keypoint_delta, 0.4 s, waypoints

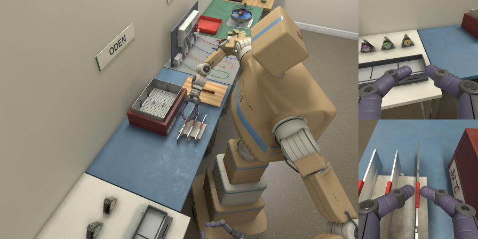R 51 1066 919, -32 58 -75, -92 0 39, 7, tips 0 -13 144, 0 10 144. L 102 891 256, -79 34 50, 54 0 84, 18, tips 0 18 146, 0 -17 146. Base. Camera 1150, 1 76 65, 100 -1 0

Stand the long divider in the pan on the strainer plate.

R499513499497503503507503499t500504499i500495499 L500500501502499504497499496t500500500i500500499 B500500500
